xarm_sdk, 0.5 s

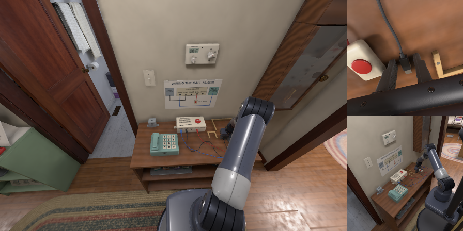R 546 -281 15, 20 -2 -98, 10 99 0, 32. Base. Head -3 44. Camera 24 148 788, 72 -4 -69, -5 -100 0
arm.set_servo_cartesian([545.6, -281.5, 14.7, 179.9, 11.7, 174.0])
arm.set_gripper_position(245)
base.move(0.0, 0.0, 0.0)
head.move(-2.9, 43.9)

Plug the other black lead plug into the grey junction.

arm.set_servo_cartesian([545.7, -281.4, 14.5, 180.0, 11.8, 174.1])
arm.set_gripper_position(0)
base.move(0.2, 0.0, 0.0)
